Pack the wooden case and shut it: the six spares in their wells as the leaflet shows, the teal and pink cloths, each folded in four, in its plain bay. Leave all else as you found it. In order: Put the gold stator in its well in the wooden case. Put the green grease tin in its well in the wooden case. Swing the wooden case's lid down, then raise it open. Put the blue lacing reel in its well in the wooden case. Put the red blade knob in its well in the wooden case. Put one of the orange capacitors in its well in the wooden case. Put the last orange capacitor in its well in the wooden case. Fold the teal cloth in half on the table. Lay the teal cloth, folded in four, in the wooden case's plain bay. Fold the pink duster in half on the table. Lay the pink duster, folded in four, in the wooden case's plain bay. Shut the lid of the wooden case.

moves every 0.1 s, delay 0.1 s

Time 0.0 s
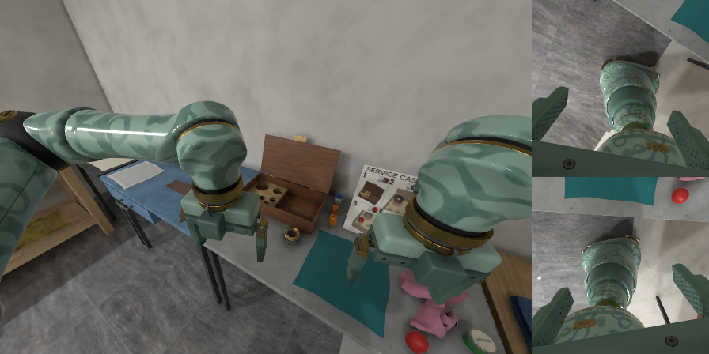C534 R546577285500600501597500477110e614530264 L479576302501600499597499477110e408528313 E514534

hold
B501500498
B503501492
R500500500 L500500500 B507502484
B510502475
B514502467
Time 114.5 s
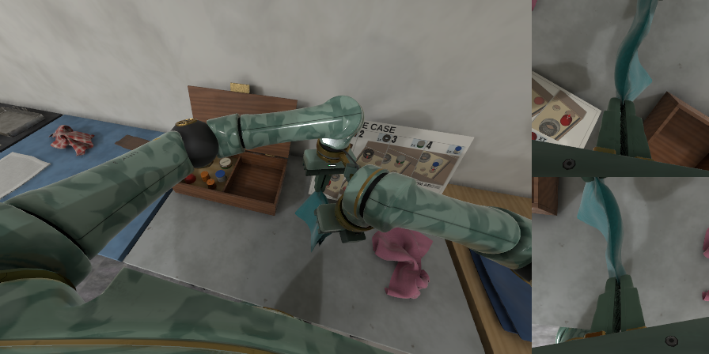C551 R536606295501598522600497509003e603572269 L533606324503600492400503491004e461559317 E514552

R499499499 L499499500
R495493502500495499500 L490493501500494499500
R489485505500487499500 L477485503500486498500
R485481509500482498500e487492515 L468481506500482497500
R483481513500481497500e484493516 L465482508500481497500
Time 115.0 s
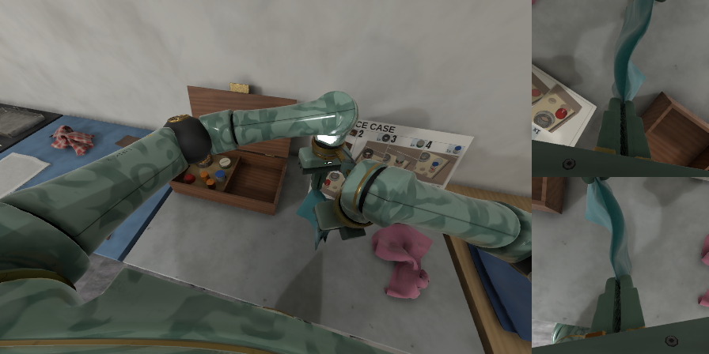C551 R534603296500598522598496518003e601569271 L529603325505600493402504482004e455557319 E514552

R483484517501481497500 L466484510500481497500
R483487521502481497500 L468487512500481497500
R483490525502482497500 L467490515501482497500
R481492528502482497500e480497514 L467492518502482497500
R480494532503481497500 L467494520502481496500
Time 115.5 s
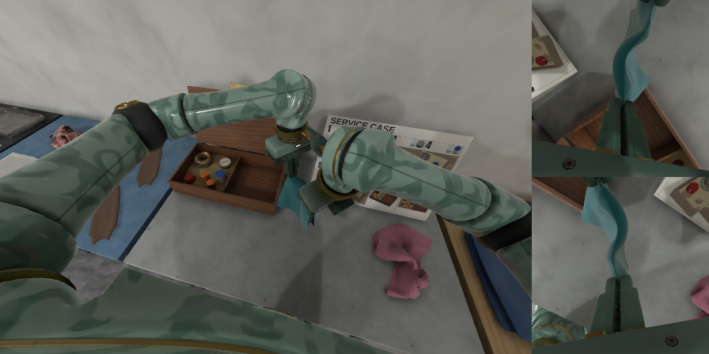C551 R525596306498597523586490550003e591567279 L511595331513599497414510450003e434553321 E514552

R480496534503481497500 L467496521502481496500
R480498535503482497500e472508509 L467498522503482497500
R479498536504482497500e473505508 L467498523503482497500
R479498538504481497500e469506507 L467498523503481496500
R479498538504481497500e465508505 L467497523503482496500
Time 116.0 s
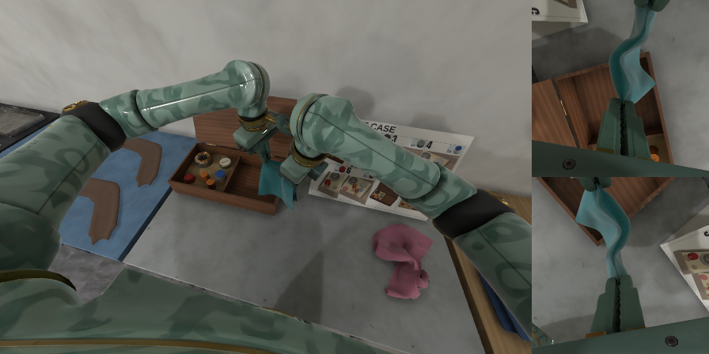C551 R514593324495596526563483575003e578568285 L493593342519598507437518424003e415552318 E514552

R479499538504481496500e464508504 L468499525504482497500
R481500540505482496500 L469500528504482497500
R485504544506484496500 L474503532505484496500
R489507547507486497500 L480506537506486496500
R495507541507490498500 L489508533506490497500
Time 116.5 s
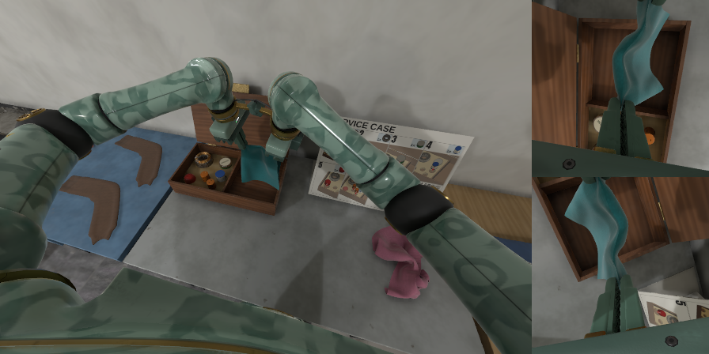C551 R504594346493595530534474590003e559570288 L477593357521596520466527410003e402553313 E514552

R500507531506495498500 L496507525505494498500
R504507523506498499500 L502506520504498499500
R505508521505499499500 L504508519504499499500
R506514526506499499500 L506515524505499499500
R507522532507499498500 L507522531507499498500
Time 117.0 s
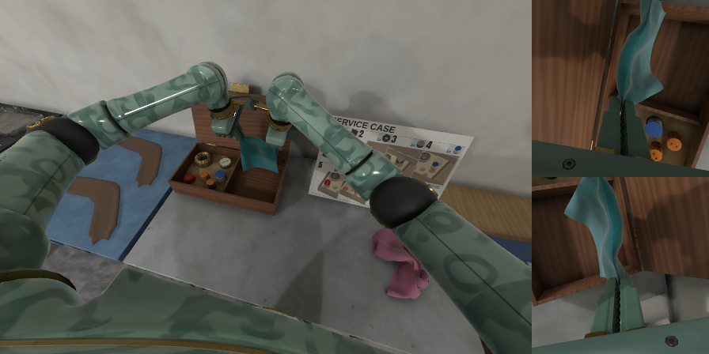C551 R503599364492592539523464590003e551566289 L474598372522592531477536410003e405558313 E514552

R507530532507499498500 L507530531507499498500
R507535527507500499500 L507535525507500498500
R504534512505500500500 L504534510505500498500
R500529496503500500500 L499529494
R496524482501500500500 L495524481500500500500
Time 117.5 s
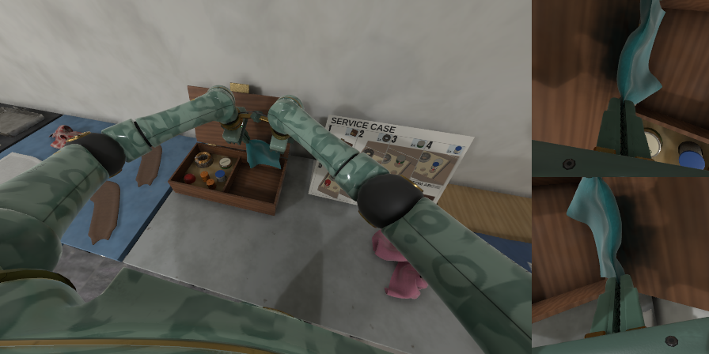C551 R505614375494588546521456587003e547566288 L476613384524589540479545413003e411566312 E514552

R494520475499500500500 L493520474498500501500
R493521471497500501500 L492520471497500501500
R492523471496500501500 L493522470496500500500
R492525471496500501500 L493525470496500500500
R493526471496500501500 L492526471496500501500
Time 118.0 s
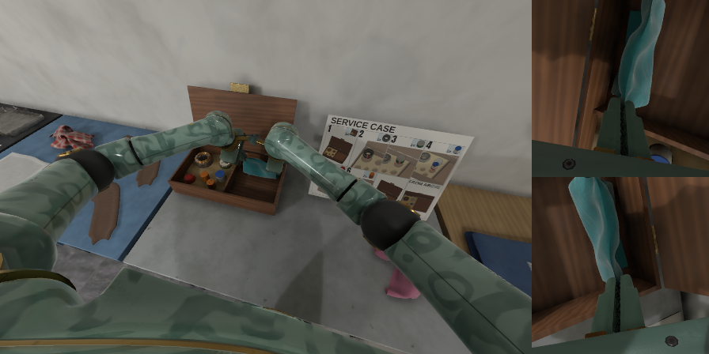C551 R502626363493589544522458588003e552578283 L473626371523590537478542412003e404571307 E514552

R493526471496500501500 L493526471496500501500
R493526472496500501500 L493525472496500501500
R493525473495500501500 L493524473496500501500
R493523475495500501500e502510491 L493523475495500501500
R494519478494500502500 L494520478494500502500
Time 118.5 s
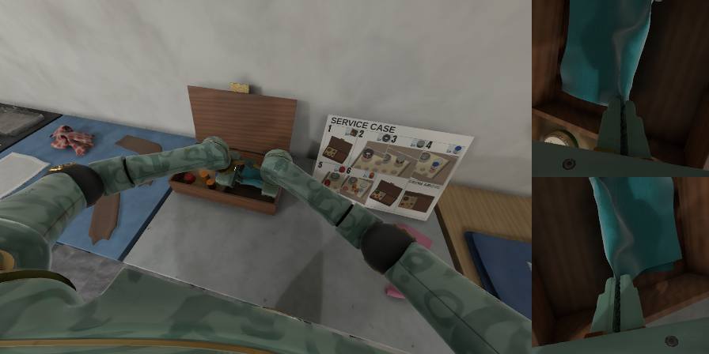C551 R499640348492592538523465591003e553588276 L470640357522593530477535409003e399575301 E514552

R496516482492500502513 L495516482493500502513
R498510489494500501500 L497510488494500502500
R498504495497500501500 L499504495497500501500
hold
hold
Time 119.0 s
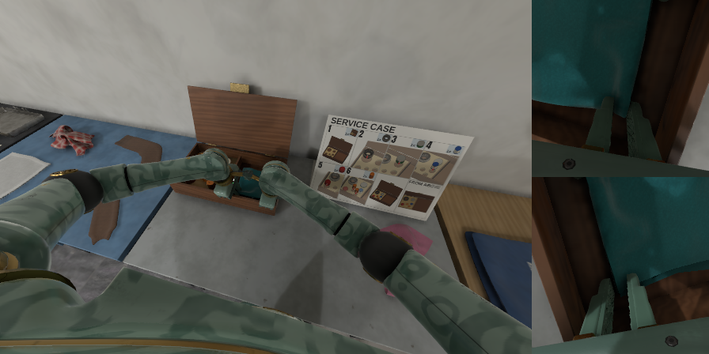C551 R497647341490595529524474594016e553590274 L468647349519596521477526406016e398577299 E514552

hold
hold
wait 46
R500494498499500500500 L499494498499500500500
R499485496497500500500 L499485496497500501500
R499474495495500501500 L498474496495500501500
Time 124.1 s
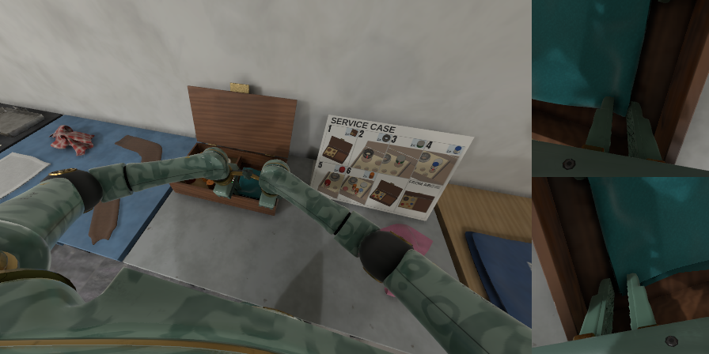C551 R497646340489596527524476594016e553590274 L467645348519596520477525406016e398577299 E514552

R500465496494500502503 L498465496494500502503
R505458496493501502500 L501457496493498502500
R512454494491502502500 L507454495491495502500
R523463492492503501500 L517463491492490502500
R534480491494505500500 L527479488495486502500
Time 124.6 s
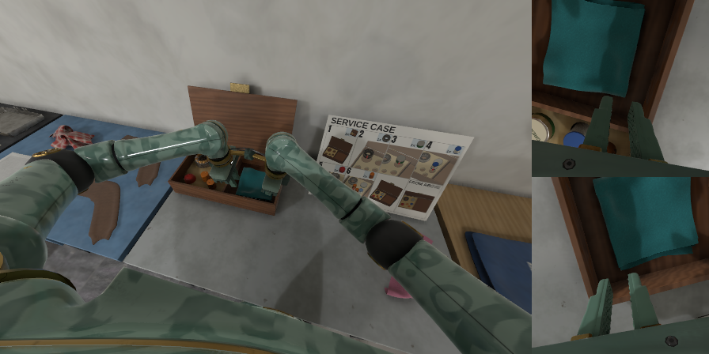C551 R500625338486598516526488596019e556586278 L469625346516598509481512403019e397568304 E514552

R541492490496506499500 L533492485496483502500
R543498489496507499500 L535497485497481501500
R543500488497507499500 L535498485498481501500
R542500489497507499500 L535499484498482501500
R543500489497506498500 L535499484498482500500
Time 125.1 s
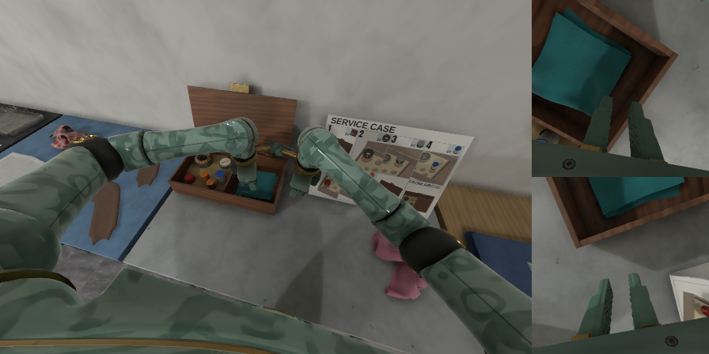C551 R521622332489599511537494593019e571587275 L487622339511599507513505401019e410566312 E514552

R543500489497506498500 L534499485498481500500
R542500489497507499500 L534499485497481500500
R542500489496507499500 L535499485497482501500
R542500489497506499500 L535500485498482501500
R542501489497506499503e525498483 L535501484498481500503
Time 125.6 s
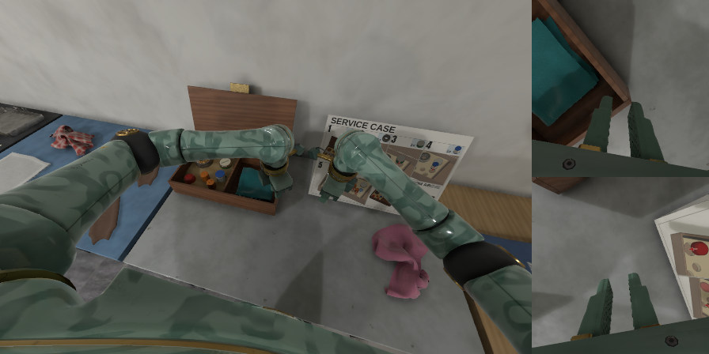C551 R546622326493600507548498588019e592585267 L508622330507600505548501412019e432566318 E514552

R541503488497507499500e523500482 L534503484498481500500
R541505489497507499503e522499482 L534504484498482500503
R541507489497507499500e521498481 L534507485498482501500
R541509489497506499500e519498481 L535508485498482501503
R542510488497506498500e517498481 L535509484498482500500
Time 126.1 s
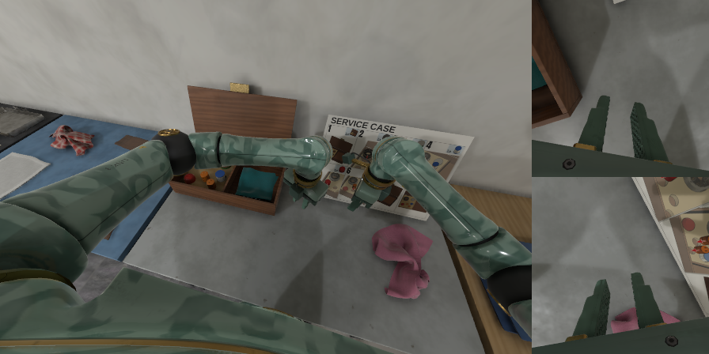C551 R566624321495600503558501582025e601585259 L524624323504600503573499432028e448566317 E514552

R541510488497507498505e516498481 L534510484498482500503
R541511488497507499500e514498481 L534510484498481500500
R541511489498506499500e513498482 L534510484498482500500
R536509490498505499500e510498486 L530508487499485500500
R527506492498504499500 L523506490499488500500
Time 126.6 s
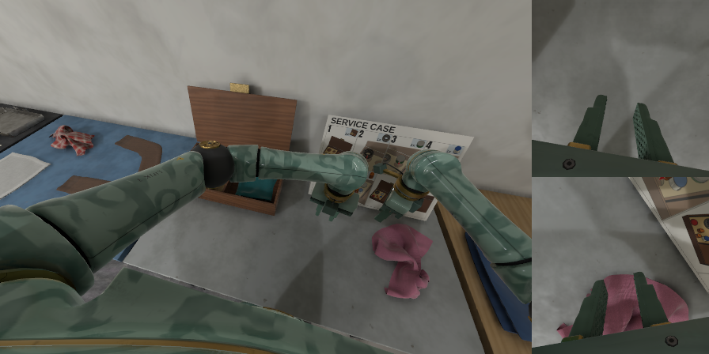C551 R588630316497600499567503575030e610584249 L543630315503600499591497460031e468568311 E514552

R515504496499503499500 L514503494499492499500
R506501499 L505501497
hold
hold
hold
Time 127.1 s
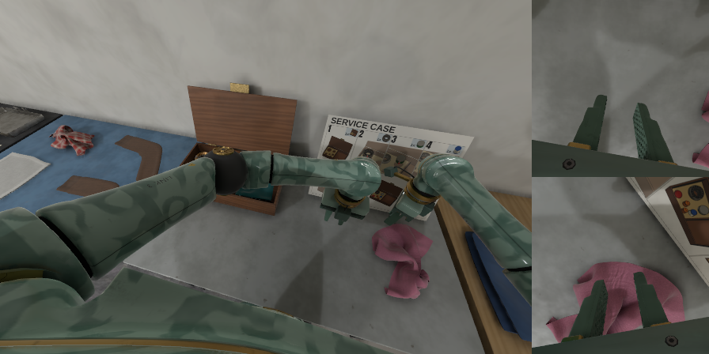C551 R594632314498600497569504572030e612583246 L548632313503600498595496468031e475568307 E514552

hold
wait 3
B500499500
B500492500
B500481500
R501500499 B501470499
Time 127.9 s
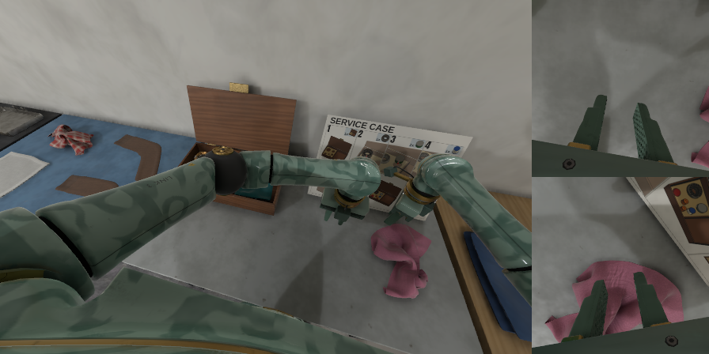C551 R594631314498600497569503572030e612583246 L548631313504600498595496468031e475568307 E514552

B501462499
B501456499
B501452499
B501453499
B501457499
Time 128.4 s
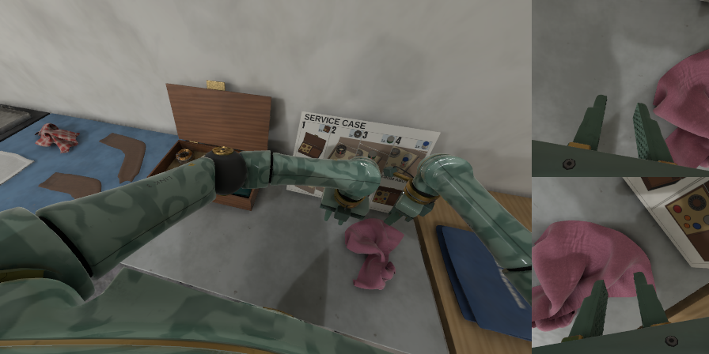C551 R594632314498600497569503572030e609583247 L548632313503600498595496468031e472568307 E514552

B501465499
B500474499
B500485500
hold
hold
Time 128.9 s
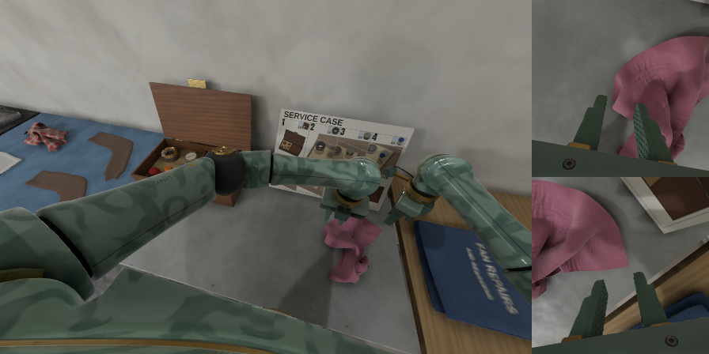C551 R593632315498600497569504572030e611583247 L548632313503600499595497468031e474568307 E514552

L498500500500500500500
hold
L501499499
hold
hold
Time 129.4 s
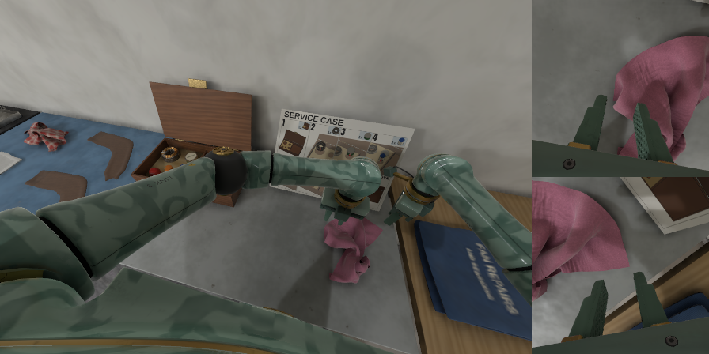C551 R593632314498600497569504572030e611583247 L548632313503600499595497468031e475568307 E514552

hold
hold
R500508500 L500509500
R500518501500499500500 L499519500
R501529501 L499529500
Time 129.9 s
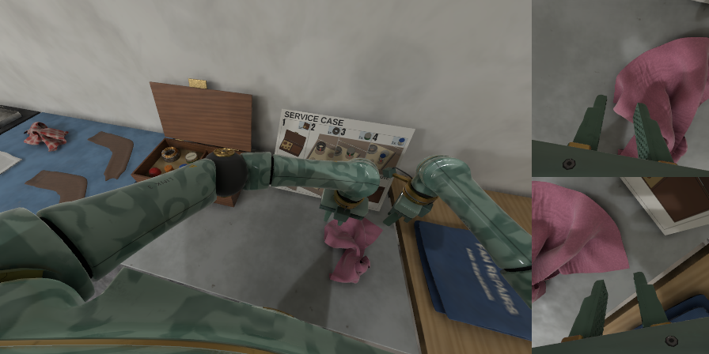C551 R594634315498600497569503572030e611584247 L548634313503600498595497468031e475569306 E514552

R502533501500499500500 L499535500
R501532501500499500500 L499533500
R501526501501499500500 L499526500
R501518500501499500500 L500518501501500499500
R500511500 L500512500
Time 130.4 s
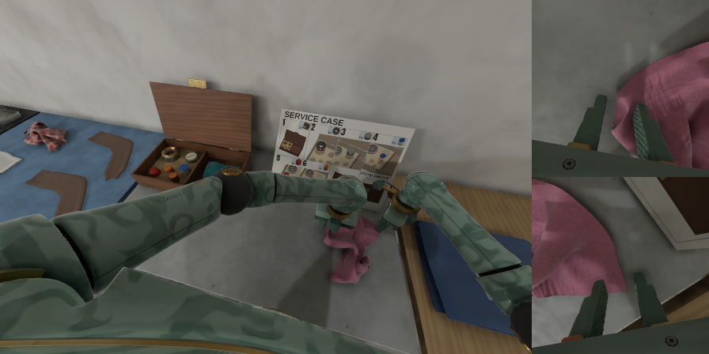C551 R595650316497600497568504574030e606590246 L547650313503600498595497468031e477576300 E514552

L500505500
R499502500500500500503
hold
hold
hold
